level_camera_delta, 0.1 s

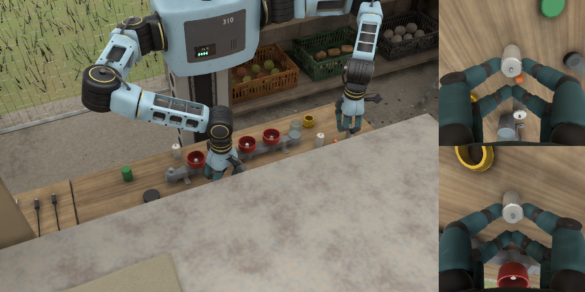R -20 922 788, 0 100 0, -73 0 -68, 17, tips 19 -16 130, 19 17 131, -19 5 127, -19 -5 127. L 377 920 996, 0 100 0, 7 0 -100, 17, tips 18 16 130, 19 -18 130, -19 -5 126, -19 5 126. Base. Camera 1783, -2 70 71, 100 3 0

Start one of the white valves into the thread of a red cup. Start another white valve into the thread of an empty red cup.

R497467517500458500485t500520491i500467482m500482490r500518490 L462456489500478500485t500481492i500530485m500516491r500484491 B500500500
